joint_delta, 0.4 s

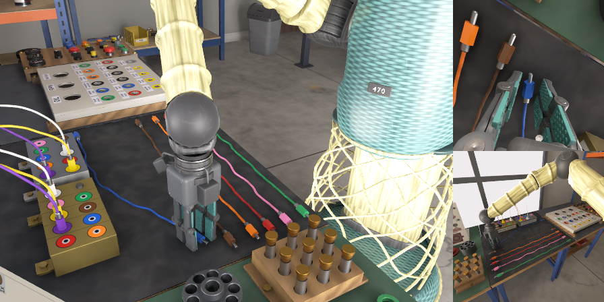R joints 121 22 43 95 -60 -58 -28, 787 -87 20, 1 0 -100, 99 -16 1, 31. Torso joints 475. Base. Camera 1183 324 531, -66 -56 -51, -65 76 0

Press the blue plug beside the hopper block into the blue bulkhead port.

R516505503503510490495500 B500500500
